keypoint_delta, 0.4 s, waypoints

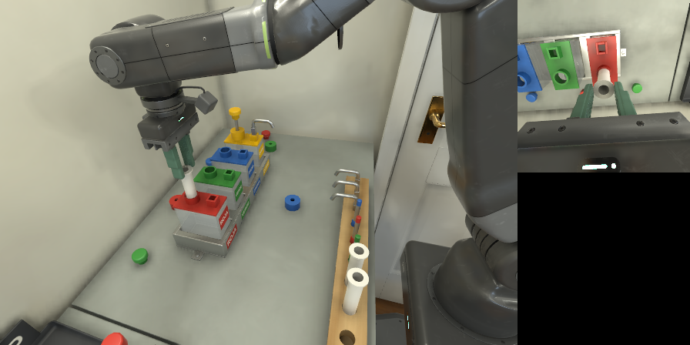R -171 305 433, 0 100 0, -31 0 -95, 31. Base. Camera 516, -4 61 79, 100 7 0

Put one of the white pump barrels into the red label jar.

R500556500498500494501500505 B500500500
